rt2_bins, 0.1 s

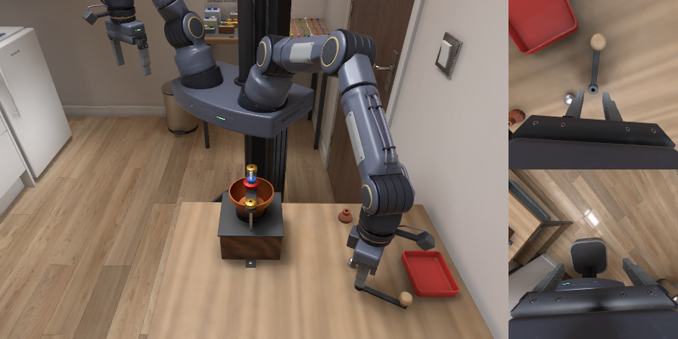R 367 -87 1129, 0 0 -100, 0 -100 0, 110. L 413 676 868, 0 0 -100, 99 15 0, 35. Base. Camera 924 778 1500, -63 -49 -61, -61 79 0

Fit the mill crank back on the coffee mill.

0 128 128 128 128 128 128 0 128 128 120 128 128 128 174 128 128 128
